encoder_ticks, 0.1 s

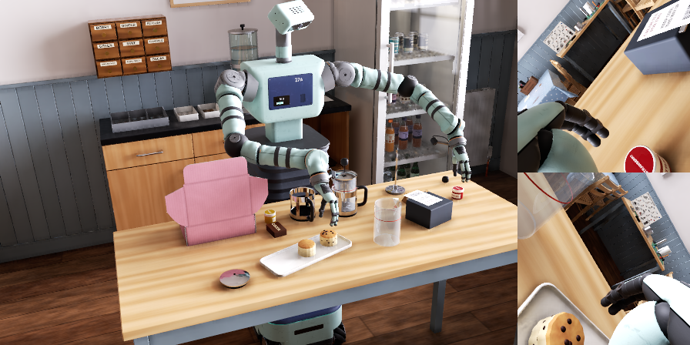R joints 57 22 -61 75 41 -82 80, 581 -61 91, 10 -17 -98, 99 12 8, 72, tips 13 -3 105, 18 82 105, 4 82 105. L joints 10 77 -27 78 107 -33 -17, 448 547 86, 8 -1 -100, -98 15 -8, 59, tips 13 -4 105, 18 -75 105, 3 -75 106. Torso joints 341. Base. Camera 2004 -679 897, -89 25 -38, 29 96 -6
2691,2301,1359,2903,2511,1119,2955,72,13,-3,105,18,82,105,4,82,105,2163,2926,1736,2932,3264,1676,1859,59,13,-4,105,18,-75,105,3,-75,106,341,0,0,2048

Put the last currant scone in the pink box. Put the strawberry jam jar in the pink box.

2691,2295,1355,2884,2503,1137,2949,72,13,-3,105,17,82,105,4,82,105,2167,2914,1734,2925,3259,1679,1854,59,13,-3,105,18,-75,105,3,-75,106,341,0,0,2048
